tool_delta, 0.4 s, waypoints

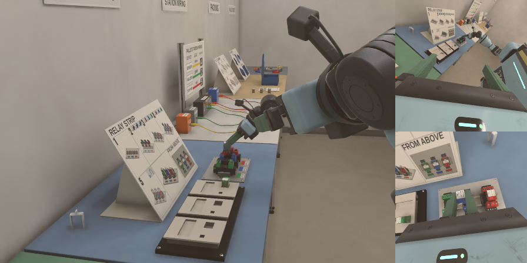R 99 438 1337, -71 69 13, 21 2 98, 20. L 138 117 507, -11 34 94, 93 -29 21, 110. Base. Camera 542, -1 28 96, 100 3 0

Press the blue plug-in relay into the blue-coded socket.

R488510512497500502480 L500500500 B500500500
